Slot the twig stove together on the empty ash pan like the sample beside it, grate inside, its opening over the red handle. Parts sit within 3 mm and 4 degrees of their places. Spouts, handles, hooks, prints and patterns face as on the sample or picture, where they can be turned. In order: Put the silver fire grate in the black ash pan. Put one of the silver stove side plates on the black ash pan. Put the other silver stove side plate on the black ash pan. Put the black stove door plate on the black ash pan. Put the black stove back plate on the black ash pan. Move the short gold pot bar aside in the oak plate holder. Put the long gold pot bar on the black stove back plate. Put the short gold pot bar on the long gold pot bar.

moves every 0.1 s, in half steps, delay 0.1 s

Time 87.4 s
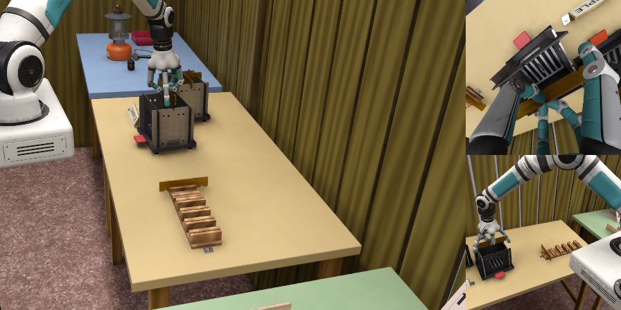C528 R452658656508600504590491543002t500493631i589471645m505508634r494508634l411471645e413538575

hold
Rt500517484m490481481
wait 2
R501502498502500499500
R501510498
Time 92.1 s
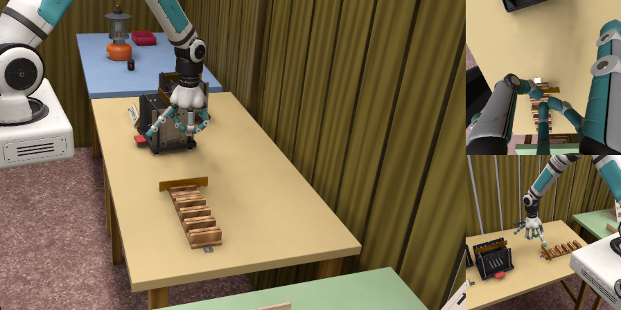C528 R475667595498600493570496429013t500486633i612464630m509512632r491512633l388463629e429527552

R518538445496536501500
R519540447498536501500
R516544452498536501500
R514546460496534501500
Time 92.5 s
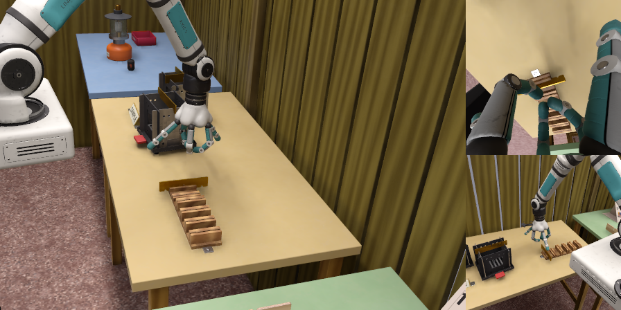C528 R479677583494599491547495412013t500486633i612464630m509512632r491512633l388463629e437532551

R508548471496524501500
R505548483498516499500
R503538490
R499522496
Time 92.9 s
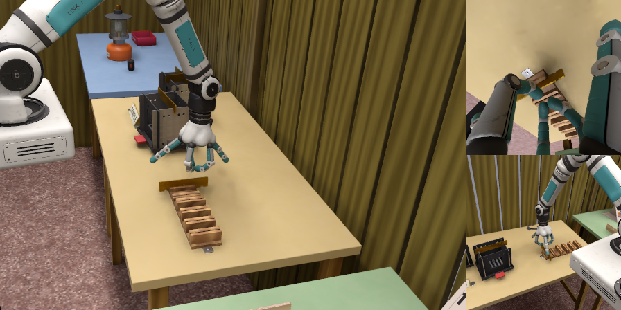C528 R481688578492599490531493405013t500486633i612464630m509512632r491512633l388463629e443539552

R499508498
R499502498
hold
R499498498
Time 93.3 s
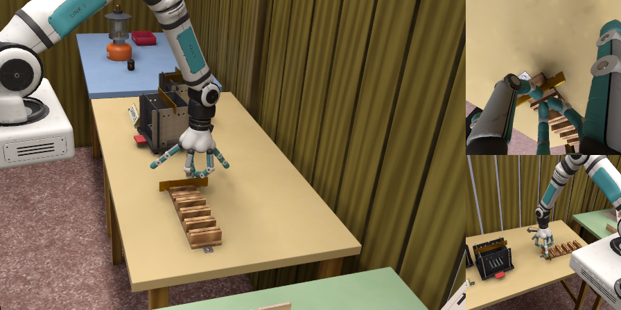C528 R481690578493599490532493405013t500486633i612464630m509512632r491512633l388463629e443540553

R499498498
R499504498
R499510498
R501518498
R501524498t500502500m499499500r501498500
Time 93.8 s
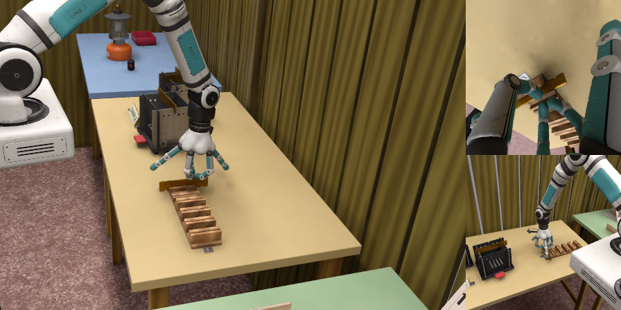C528 R481692578493599490532493405013t500486633i612464630m509512632r491512633l388463629e444542554

R499522498t500505500m497496500r503496500
R499514498t500505500r503496500
Rt500505500m497496500r503495499
Rt500505500m497496500r504495500
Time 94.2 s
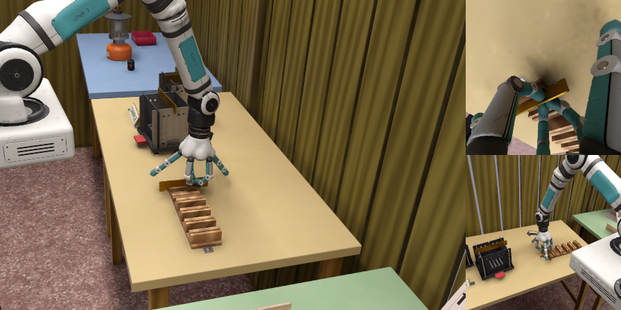C528 R481696578493599490532493405005t500491633i612464630m507509633r493509633l388463629e446545555

Rt500503500m496496500r504495500
Rt500504497m497497497r503497496
Rt500511489i496501503m493492490r507491489l503501502
Rt500517482i494502505m489486483r511486482l506502505
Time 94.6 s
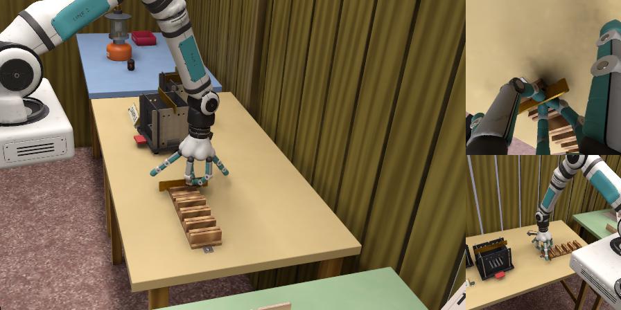C528 R481696577493599490532493405002t500493633i612464630m506507633r494507634l388463630e446545555

R501496498t500518481i494502505m488485482r512484481l506502505
R501488498t500519481i494502505m488484482r512483481l506502505
R498476499498500499500i494502505l506502505
R494456507i494502504l506502505
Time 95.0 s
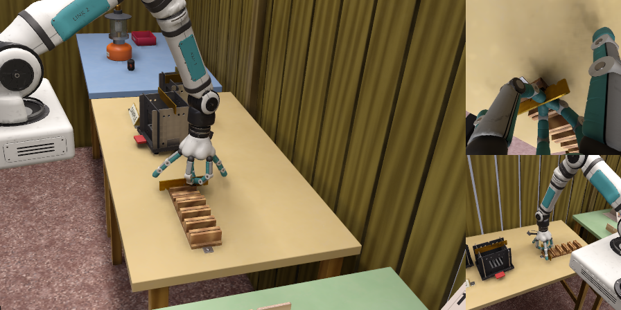C528 R481694578493599489532492405002t500493632i604466636m506508633r494508634l396466636e445543554

R493438519498500499500i494502504l506502504
R486434542498500499500i493502504l506502504
R481436565498498499500i493502504l505502503
R478438577498496499500i493502504l506502503
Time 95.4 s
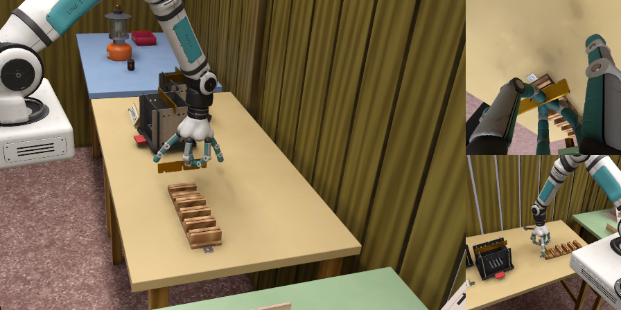C528 R478680587494599488532491406002t500493632i596469641m505508633r494508634l402468641e437536555

R477440581500496500500i493502504l505502503
R477442581502496501500l505502503
R477442581502496501500m489483483l505502502
R476446583500496500500
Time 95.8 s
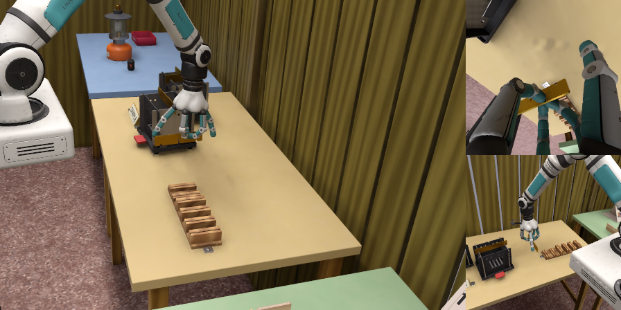C528 R473668606495599488535490407002t500493632i590471645m506508633r494508634l408470644e429532560

R476450585500496500500
R476450585499496502500
R476452585501496502500
R475454587502494501500
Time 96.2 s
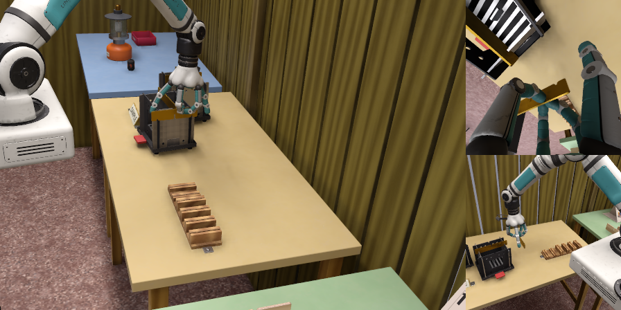C528 R468657625494599487538490408002t500493632i590471645m505508633r494508634l411471645e424534566

R473456588500494500500
R472462590500496500500
R474468590502496501500
R475472588501496502500
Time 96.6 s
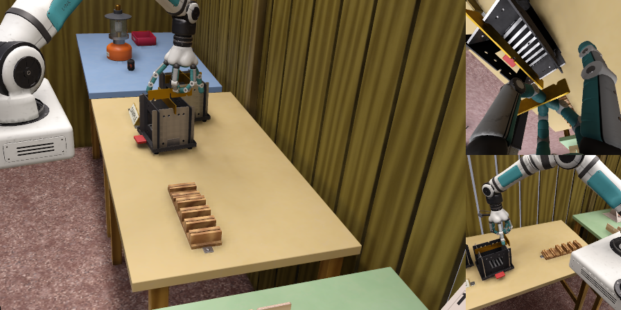C528 R462649646495599487542490410002t500493632i590471645m505508633r494508634l411471645e421541574

R475480578501496502500
R484506549
R492530521
R497530503
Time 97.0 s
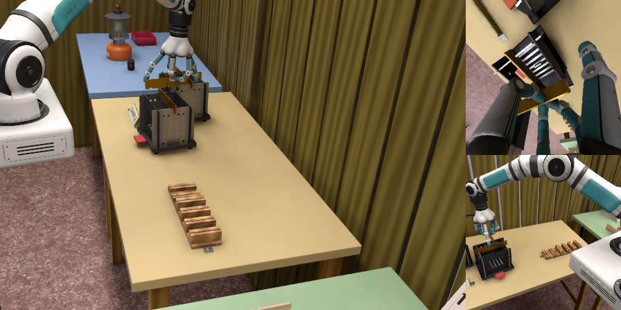C528 R459650659494599487543491410002t500493632i590471645m505508633r494508634l411471645e420551581

R498518499
R499508498
hold
hold
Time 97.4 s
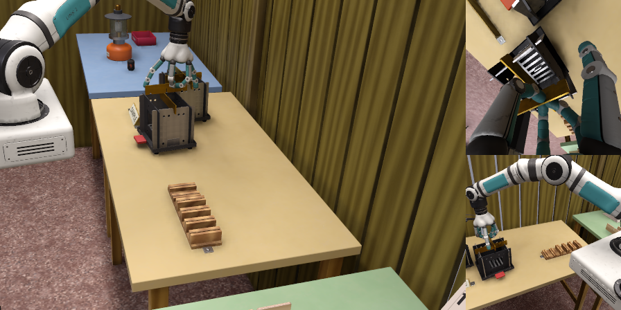C528 R459653659494599487543491410002t500493632i590471645m505508633r494508634l411471645e420552582

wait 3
R499496496
hold
hold
Rt500518482m490483483
hold
R499500498500498500500
R499508498
R501514496
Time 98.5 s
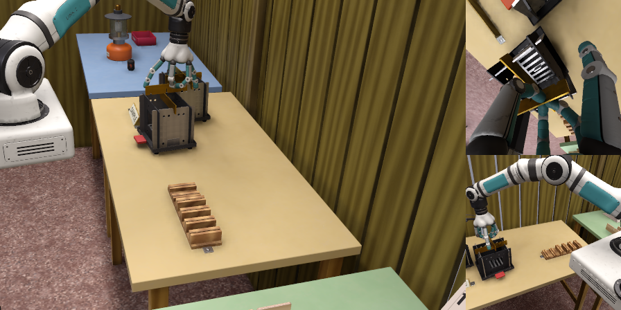C528 R459654659494599487544491411002t500493632i590471645m506508633r494508634l411471645e420553582

R501518496499500502500
R499520498
R499522498
R499520498
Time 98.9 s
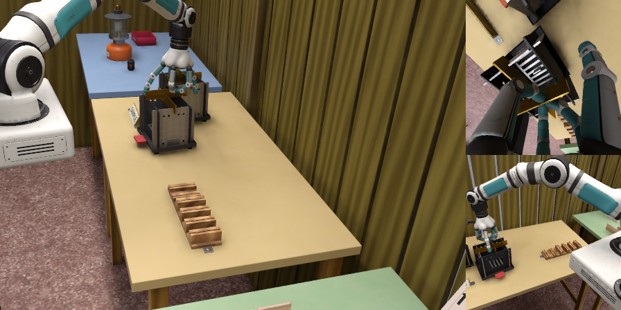C528 R459659659493599487544491411002t500493632i590471645m506508633r494508634l411471645e421556583

R499522496
R499520496
R499514498m491482483r511482480
R499506498
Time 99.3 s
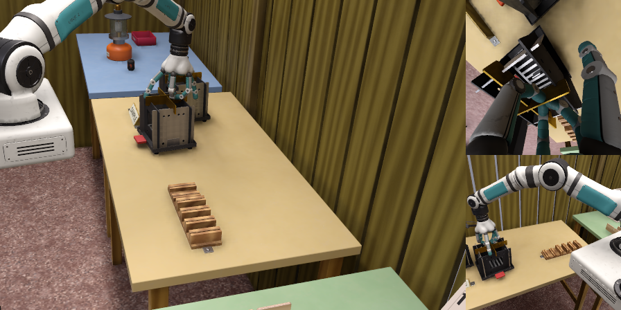C528 R459664659493599487544491411002t500493632i590471645m505508633r494508634l411471645e422558584

hold
R499500496
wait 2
Rt500510492m495490492r506490491
R499498498t500499500m500499500r500499500
Rm500501500r500501500
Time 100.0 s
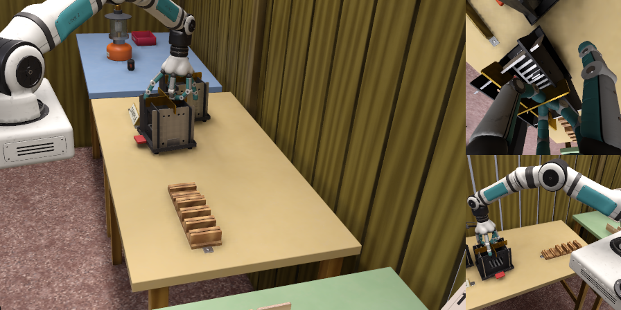C528 R459664659494599487544491411002t500493632i590471645m506508633r494508634l411471645e422558584

Rt500499500m500501500r500501500
Rt500499500m500501500r500501500
Rt500498499i502500499m500501499r500501499l498499499
Rt500494500i503499499m502504499r498504499l497499499
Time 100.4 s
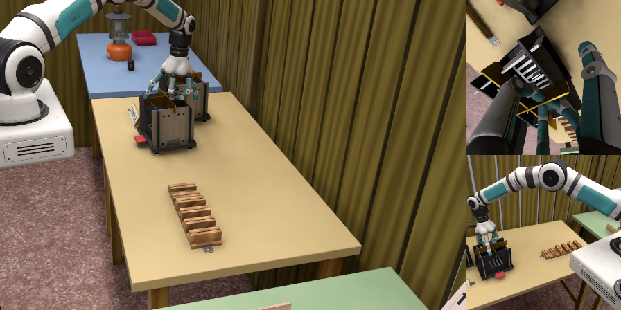C528 R459664659493599487544491411006t500491632i590471645m507509634r493509634l410471645e422559584

Ri513496493m502503499l487496493
Ri516495490r499502499l484495490
R499490496i514495490l485495490
R499480496i509497493l489496492
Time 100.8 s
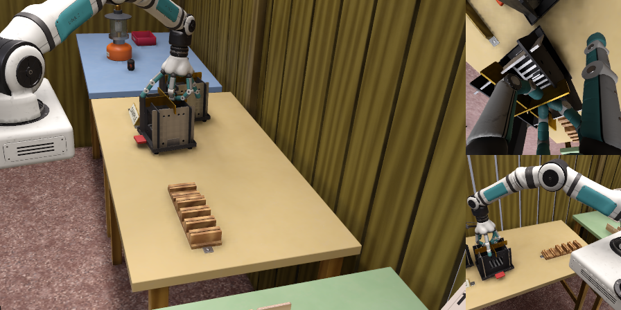C528 R459664659493599487544491411013t500485633i605466636m509512633r491512633l396466636e422558584

R499462496i507498493l492497494
R497444495i504499496
R494432486i504499496l498499498
R487428473i502499498
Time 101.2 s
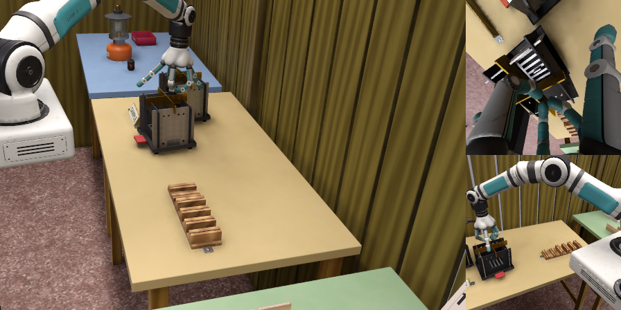C528 R458653658494599487544491411013t500485633i608465634m509512633r491512633l389464631e420551581

R483432466i505498495l498499498
R481442463
R486458469i503499498l499500499
R492474479
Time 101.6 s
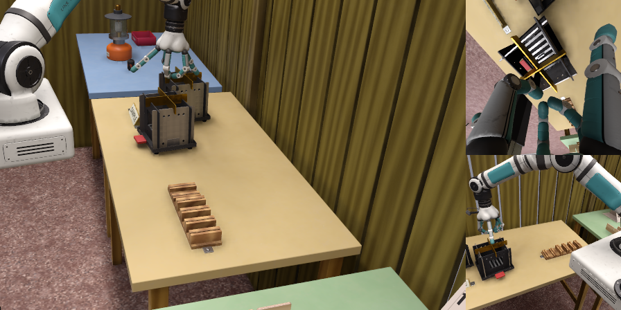C528 R455641651494599487544491411013t500485633i609464632m509512633r491512633l387463629e417539574

R495488488i504499496
Ri503499497
hold
hold
R499496498
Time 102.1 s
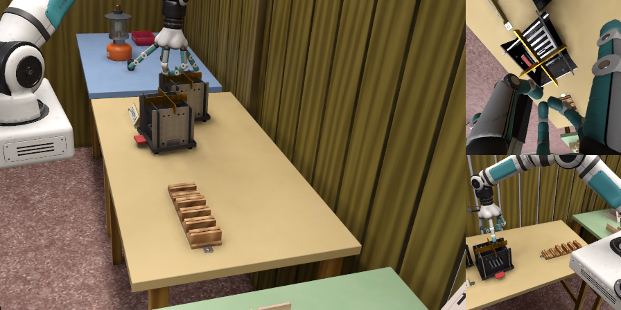C528 R454639650493599487544491411013t500485633i613463629m509512633r491512633l387463629e416538573

hold
hold
hold
hold
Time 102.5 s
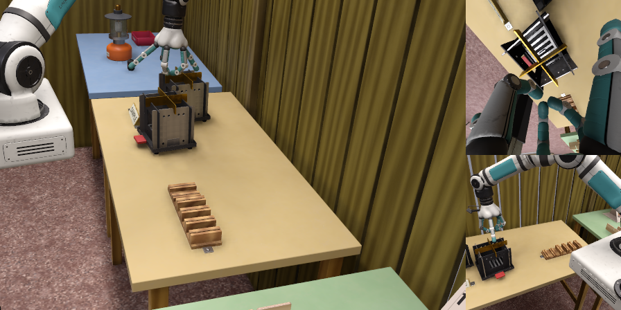C528 R454639650493599487544491411013t500485633i613463629m509512633r491512633l387463629e416538573

hold
hold
hold
hold
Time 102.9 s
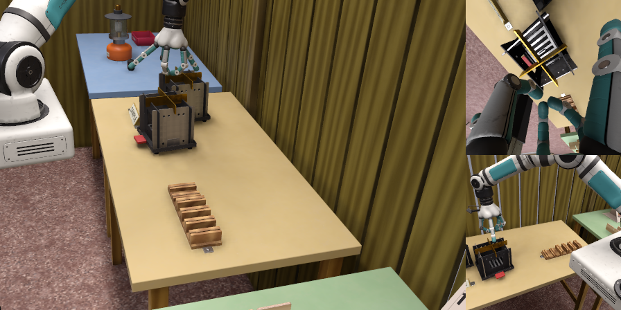C528 R454639650493599487544491411013t500485633i613463629m509512633r491512633l387463629e416538573

done
